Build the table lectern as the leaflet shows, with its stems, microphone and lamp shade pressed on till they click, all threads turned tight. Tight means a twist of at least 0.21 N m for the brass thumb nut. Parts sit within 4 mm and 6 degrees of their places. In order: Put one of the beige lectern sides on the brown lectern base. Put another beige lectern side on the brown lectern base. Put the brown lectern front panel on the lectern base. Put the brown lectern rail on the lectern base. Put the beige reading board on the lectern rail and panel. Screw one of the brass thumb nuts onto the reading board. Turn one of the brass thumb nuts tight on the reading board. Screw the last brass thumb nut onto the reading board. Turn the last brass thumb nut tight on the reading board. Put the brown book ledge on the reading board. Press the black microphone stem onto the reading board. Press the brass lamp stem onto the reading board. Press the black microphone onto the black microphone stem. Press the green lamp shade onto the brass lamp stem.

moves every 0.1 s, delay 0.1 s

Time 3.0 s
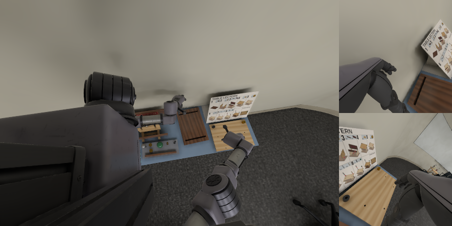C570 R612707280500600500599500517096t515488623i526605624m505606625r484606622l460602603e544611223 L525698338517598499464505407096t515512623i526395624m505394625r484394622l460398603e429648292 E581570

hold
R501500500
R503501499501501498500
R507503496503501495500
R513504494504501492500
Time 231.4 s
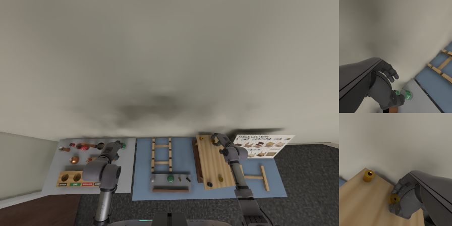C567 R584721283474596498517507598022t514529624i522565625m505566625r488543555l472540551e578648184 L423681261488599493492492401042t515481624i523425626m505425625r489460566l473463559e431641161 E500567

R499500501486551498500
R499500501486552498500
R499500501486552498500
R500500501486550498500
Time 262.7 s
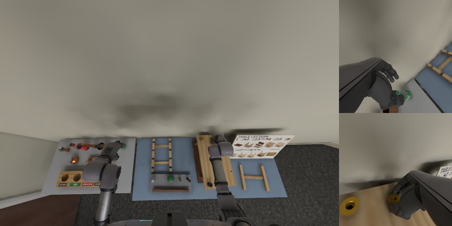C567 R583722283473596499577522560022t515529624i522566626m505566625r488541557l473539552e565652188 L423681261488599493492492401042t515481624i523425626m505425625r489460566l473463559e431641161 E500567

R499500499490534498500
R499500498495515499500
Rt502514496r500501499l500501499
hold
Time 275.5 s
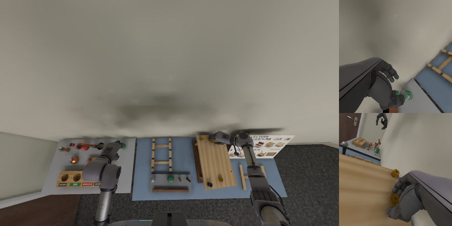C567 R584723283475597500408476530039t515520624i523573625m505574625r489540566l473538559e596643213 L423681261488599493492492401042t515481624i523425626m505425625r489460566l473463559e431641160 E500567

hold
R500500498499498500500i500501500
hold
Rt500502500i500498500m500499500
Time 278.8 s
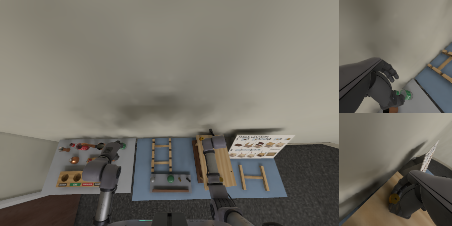C567 R583722283474597499593525526022t514529624i522565626m505567625r488543556l472540551e557653198 L423681261488599493492492401042t515481624i523425626m505425625r489460566l473463559e431641161 E500567

R499500497501494500500
R500500498501493500500t499499500
R500500498502488500500t500499500i500500499m500500499
R500501498504482501500t500497500i500501500m500502500
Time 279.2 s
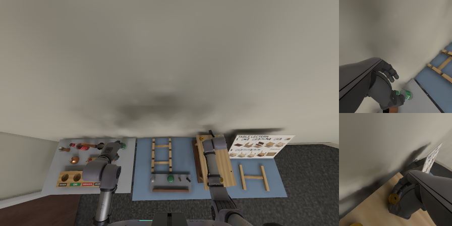C567 R583722283475597499590524536026t514528624i522568626m505569626r488543556l472540551e558653195 L423681261488599493492492401042t515481624i523425626m505425625r489460566l473463559e430641161 E500567

R500501498507473501500t500494500i501506500m500507500r500499502l500499502
R500500499509465501500t500493500i501507499m500507500r500498506l500499504
R499500499511456501500m500504500r500497507l500499504
R500501500514448501500m500499500r500498506l500499505
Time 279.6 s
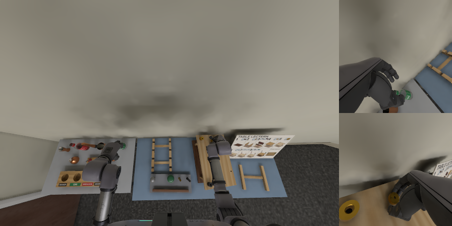C567 R583722283474597498572520567036t514523624i523573626m505574625r488542558l472539553e563652188 L423681261488599493492492401042t515481624i523425626m505425625r489460566l473463559e430641161 E500567

R501500500514448501500i500500501r500499504l500499504
R501500499513451502500i500498500r500500503l500499504
R500500500513453502500t500499500
R501501500513453502500i500498500
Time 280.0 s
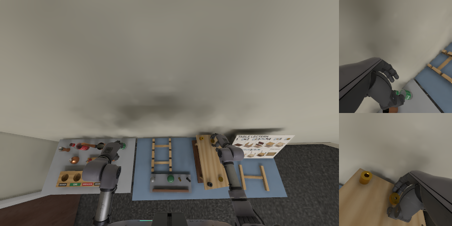C567 R583722282475597498498502600039t515520624i523575625m505573625r489540565l473538559e586646185 L423681261488599493492492401042t515481624i523425626m505425625r489460566l473463559e430641161 E500567

R501500500512453502500
R500500500512450502500m500501500
R500500500513447502500i500499500
R499500501514446502500
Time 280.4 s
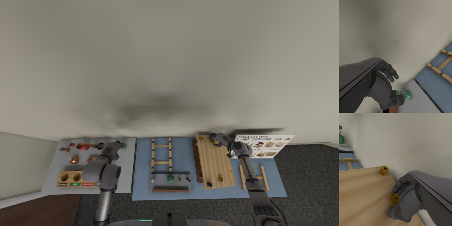C567 R583723282476597498434485573039t515520624i523574625m505574625r489540566l473538559e597642201 L423681261488599493492492401042t515481624i523425626m505425625r489460566l473463559e431641161 E500567

R499500500513448502500
R499499500508467502500
R499499500502486501500
R500500499499497500500
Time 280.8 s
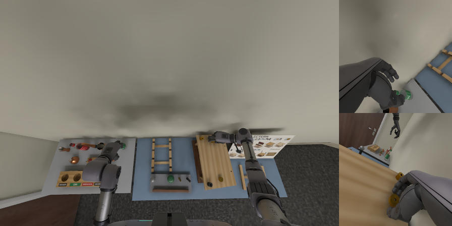C567 R583722283474597499406475521039t515520624i523573625m505574625r489540566l473538559e595643216 L423681261488599493492492401042t515481624i523425626m505425625r489460566l473463559e431641161 E500567

R500500500
hold
Rt500501500i500499500m500498500
Rt500505500i500495500m500495500
Rt500508500i499492500m500492500
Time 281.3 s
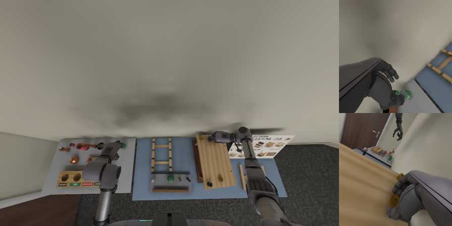C567 R583722283474597498405475520038t515520624i523573625m505573625r489540566l473538559e595643217 L423681261488599493492492401042t515481624i523425626m505425625r489460566l473463559e430641161 E500567

Rt500511500i499490500m500490500
Rt501504499i500498499m500498499
Rt502519494i499492497m500492496r500500498l500500498
Rt504536484i499485494m500484492r500500497
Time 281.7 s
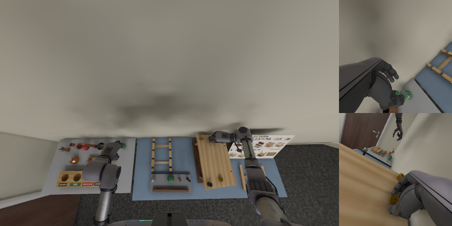C567 R583722283474597498405475521025t515526624i522566625m505567625r489540566l473538559e595643217 L423681261488599493492492401042t515481624i523425626m505425625r489460566l473463559e430641161 E500567

Rt506544477i498479492m500478489l500500497
R499500500t506542478r500500497
Rt505537483i499482494m500480492r500500497l500500498
Rt505535484i499483494m500481492l500500498
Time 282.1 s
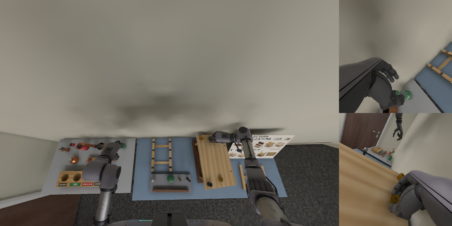C567 R583723283474597498405475521021t514529623i522564624m505566624r489540562l473538556e595643217 L423681261488599493492492401042t515481624i523425626m505425625r489460566l473463559e430641161 E500567

Rt506539481i498481493m500479491r500500497l500500498
Rt507543477i498479492m500478489l500500498
R499500500500502500500t507542478i498480492r500501497l500501498
R499500500496516500500l500501498
R499500500491532499500t507541479m500479490r500501498l500501498
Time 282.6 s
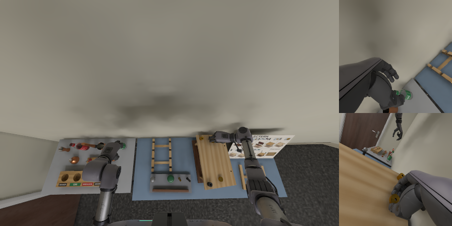C567 R583722283474597498406475522021t514529623i522564624m505565625r489540558l473538554e595643216 L423681261488599493492492401042t515481624i523425626m505425625r489460566l473463559e430641161 E500567

R499501500488545499500
R500500500487550499500t506540480i498481493r500501499l500501499
R500500499492533500500
R500500500498514500500t506539481m500480491r500502499l500501499
